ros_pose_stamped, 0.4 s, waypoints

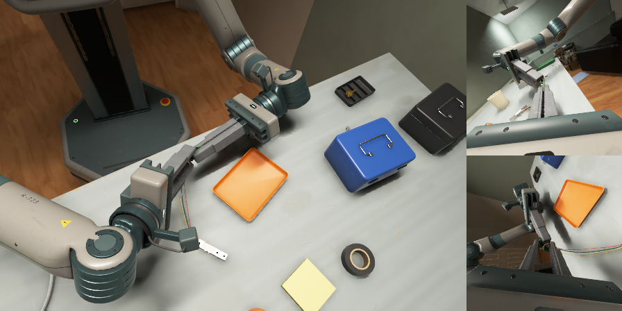R 569 158 99, -67 56 -49, 43 -25 -87, 29. L 554 184 82, 31 -94 -12, -90 -24 -37, 3. Camera 834 110 621, -42 23 -88, 33 94 9
right_pose: {position: {x: 0.5687, y: 0.1582, z: 0.0988}, orientation: {x: -0.765, y: -0.398, z: 0.197, w: 0.466}}
right_gripper: {position: 0.0288}
left_pose: {position: {x: 0.5544, y: 0.1838, z: 0.0822}, orientation: {x: 0.510, y: -0.549, z: 0.601, w: 0.279}}
left_gripper: {position: 0.0031}

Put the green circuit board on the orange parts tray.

right_pose: {position: {x: 0.5689, y: 0.1583, z: 0.0985}, orientation: {x: -0.765, y: -0.398, z: 0.196, w: 0.466}}
right_gripper: {position: 0.0000}
left_pose: {position: {x: 0.5538, y: 0.1840, z: 0.0821}, orientation: {x: 0.510, y: -0.548, z: 0.601, w: 0.280}}
left_gripper: {position: 0.0221}
